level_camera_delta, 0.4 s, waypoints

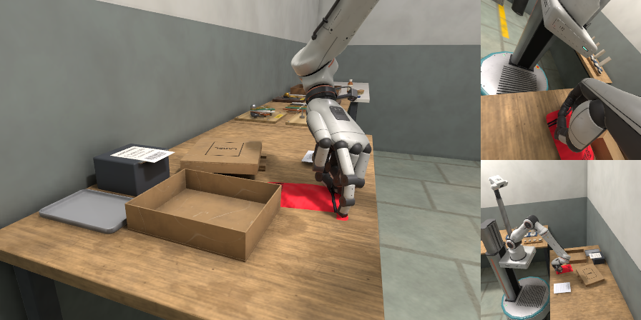R 196 275 588, -14 99 -6, 34 -1 -94, 0, tips 22 58 154, 27 73 156, 9 64 89, -13 144 172, -31 59 72. Base. Camera 283, 0 33 95, 100 -1 0

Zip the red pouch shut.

R503510508508503499500t506523486i505479485m500500500r498502500l500499500 B500500500
